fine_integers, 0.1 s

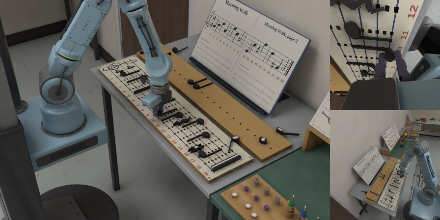R 371 -166 31, -1 0 -100, -95 -32 1, 20. Base. Camera -312 -1283 1038, 42 67 -61, 84 -54 -1
37091,-16573,3105,25531,-18235,-90,1994,0,0,0

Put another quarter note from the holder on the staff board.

37091,-16574,3005,25611,-18123,-90,1450,4,19,0
